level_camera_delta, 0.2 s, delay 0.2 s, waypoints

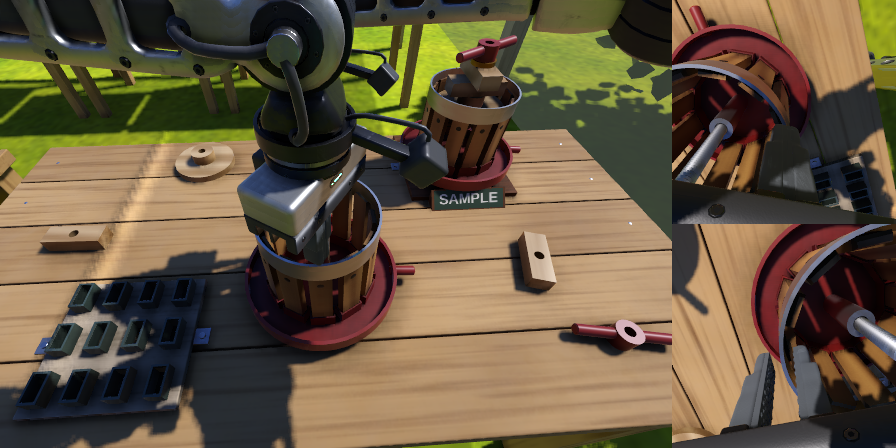R -29 292 353, 1 100 -4, 7 -4 -100, 18. L -20 266 195, 0 100 0, -50 0 -87, 0. Base. Head -3 49. Camera 466, 0 76 65, 100 0 0

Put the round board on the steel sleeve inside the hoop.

R530460500499500500500 L440490500496475490500 B500500500 E499500
